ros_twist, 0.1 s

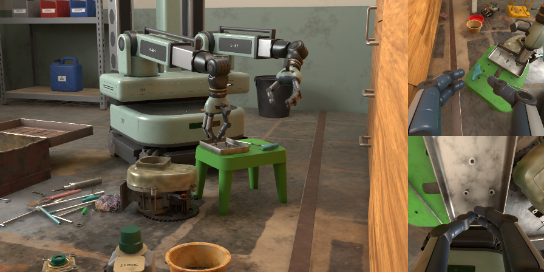R 534 -87 225, -16 6 -98, 0 -100 -6, 0, tips 0 -9 146, 12 4 145, -12 10 147. L 609 122 341, 42 -60 -68, -82 -57 0, 40, tips 0 29 145, 12 -28 147, -12 -28 147. Camera 1989 -900 585, -87 45 -21, 46 89 0

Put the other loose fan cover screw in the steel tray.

right_twist: {linear: {x: 0.000, y: 0.000, z: 0.000}, angular: {x: 0.00, y: 0.00, z: 0.00}}
right_gripper: {position: 0.001}
right_thumb: {thumb_x: 0.000, thumb_y: 0.000, thumb_z: 0.000}
right_index: {index_x: 0.000, index_y: 0.000, index_z: 0.000}
right_middle: {middle_x: 0.000, middle_y: 0.000, middle_z: 0.000}
left_twist: {linear: {x: 0.000, y: 0.000, z: 0.000}, angular: {x: 0.00, y: 0.00, z: 0.00}}
left_gripper: {position: 0.040}
left_thumb: {thumb_x: 0.000, thumb_y: 0.000, thumb_z: 0.000}
left_index: {index_x: 0.000, index_y: 0.000, index_z: 0.000}
left_middle: {middle_x: 0.000, middle_y: 0.000, middle_z: 0.000}
